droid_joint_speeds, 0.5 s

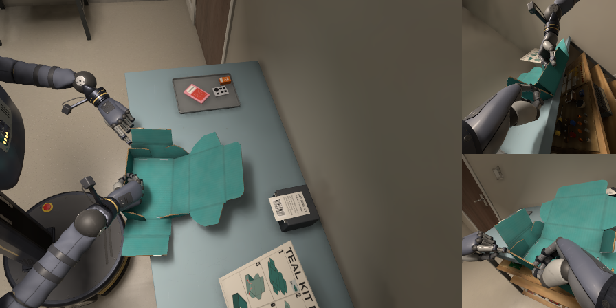R joints -13 36 -29 128 33 -38 51, 352 -39 914, -6 76 -65, 100 8 1, 0, tips 15 39 123, 21 53 125, 4 52 124, -13 49 119, -27 51 109. L joints -25 30 -6 122 79 -40 -77, 371 130 887, 45 -35 -82, -32 80 -51, 0, tips 33 -78 95, 28 -104 123, 6 -40 64, -10 -38 59, -22 -38 55. Torso joints 779. Camera 429 -511 1873, 24 45 -86, 96 -25 14

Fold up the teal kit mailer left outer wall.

[0.01, -0.01, 0.00, 0.00, -0.01, -0.01, 0.00, 1.00, 0.000, 0.000, 0.000, 0.000, 0.000, 0.000, 0.000, 0.000, 0.000, 0.000, 0.003, 0.001, 0.000, 0.000, 0.000, 0.05, 0.13, 0.06, -0.13, 0.23, -0.13, -0.08, 1.00, 0.000, 0.000, 0.000, 0.001, -0.012, -0.006, 0.000, 0.000, 0.000, 0.000, 0.000, 0.000, 0.000, 0.000, 0.000, 0.000]
